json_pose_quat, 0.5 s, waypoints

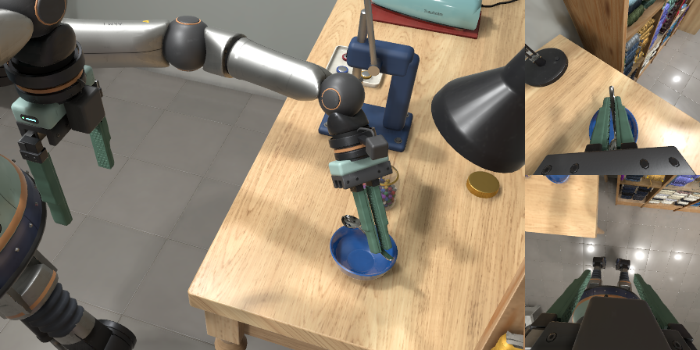R 347 8 325, 0 0 -100, 0 -100 0, 80. L 674 218 104, 45 -47 -76, -73 -69 -1, 7. Camera 680 -347 792, -23 66 -71, 94 33 0
{"right": {"position": [0.347, 0.008, 0.325], "rotation": [0.000, -1.000, 0.000, -0.001], "gripper": 0.080}, "left": {"position": [0.674, 0.218, 0.104], "rotation": [0.135, 0.860, -0.372, 0.323], "gripper": 0.007}}

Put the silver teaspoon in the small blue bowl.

{"left": {"position": [0.696, 0.204, 0.061], "rotation": [0.144, 0.857, -0.347, 0.351], "gripper": 0.005}}
